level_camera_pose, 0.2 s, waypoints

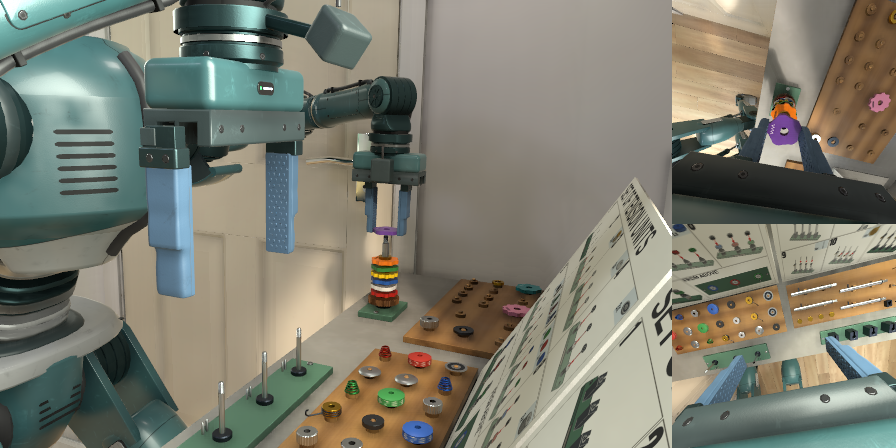R -65 91 370, 0 100 0, -41 0 -91, 110. L 86 178 923, -1 100 1, 91 1 -40, 42. Base. Camera 326, 0 19 98, 100 -2 0
R484523342500600500459500409110 L522544481499600501591501460042 B500500500

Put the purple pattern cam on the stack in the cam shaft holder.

L522548481499600501591501459031 B499500500
